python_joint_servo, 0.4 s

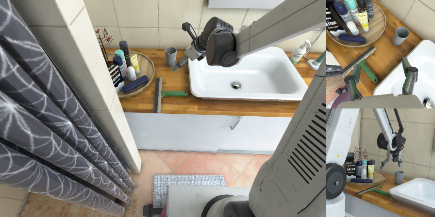R joints -4 22 137 25 63 120, 683 136 181, 43 41 -81, 81 -57 14, 113. Torso joints 347. Camera 53 202 663, 58 2 -81, 3 -100 0
arm.servo_j([-0.063, 0.387, 2.398, 0.439, 1.103, 2.093])
arm.gripper.move(0.113)
torso.move(0.347)

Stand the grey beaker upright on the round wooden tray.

arm.servo_j([-0.041, 0.602, 2.497, 0.602, 0.905, 2.225])
arm.gripper.move(0.110)
